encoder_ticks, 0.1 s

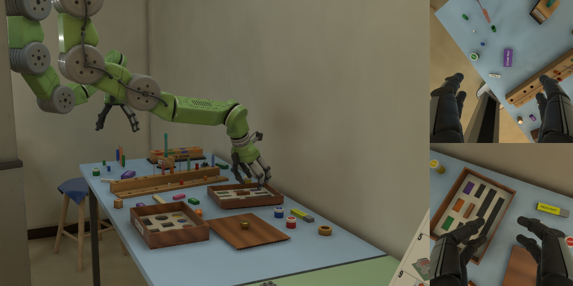R joints 9 1 50 30 26 -67 89, 631 -252 101, 42 5 -91, 13 -99 0, 55, tips 18 -36 146, 18 36 147, -18 36 147, -18 -36 147. L joints 20 -3 26 95 107 162 -140, 436 329 209, 0 0 -100, 68 -73 0, 126, tips 18 74 147, 18 -74 147, -18 -74 147, -18 74 147. Torso joints 834. Base. Camera -433 -1431 572, 59 78 -21, 79 -61 1
2150,2055,2616,2392,2349,1290,3057,55,18,-36,146,18,36,147,-18,36,147,-18,-36,147,2274,2018,2338,3128,3269,3893,460,126,18,74,147,18,-74,147,-18,-74,147,-18,74,147,834,0,0,2048

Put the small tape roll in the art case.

2148,2041,2628,2401,2349,1285,3062,56,18,-35,147,18,36,147,-18,36,147,-18,-36,147,2280,2012,2343,3131,3269,3895,453,126,18,74,147,18,-74,147,-18,-74,147,-18,74,147,834,40,-39,1991
